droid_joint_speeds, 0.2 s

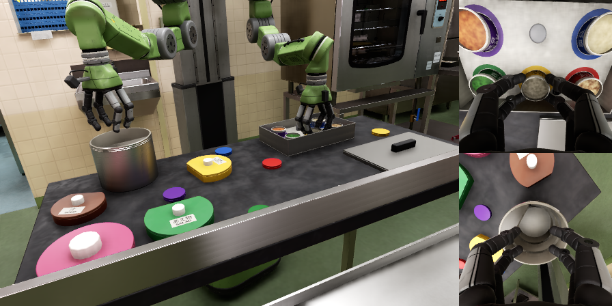R joints 50 -16 88 40 121 146 -141, 353 -522 167, 0 0 -100, -85 -53 0, 46, tips 19 -31 147, 18 31 147, -18 31 146, -18 -31 147. L joints -18 -6 63 41 41 -121 -39, 512 56 46, 1 -1 -100, 14 99 0, 30, tips 19 23 146, 18 -23 146, -18 -23 146, -18 23 146. Torso joints 783. Base. Camera 1144 -657 376, -79 48 -39, 54 84 -7

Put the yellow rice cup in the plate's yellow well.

[0.00, 0.00, 0.00, 0.00, 0.00, 0.00, 0.00, 0.64, 0.000, 0.000, 0.000, 0.000, 0.000, 0.000, 0.000, 0.000, 0.000, 0.000, 0.000, 0.000, 0.00, 0.01, 0.00, 0.00, 0.00, 0.00, 0.00, 0.74, 0.001, 0.031, 0.006, 0.000, -0.037, 0.009, 0.000, -0.039, 0.009, 0.000, 0.039, 0.008, 0.000, 0.000, 0.000, 0.00]
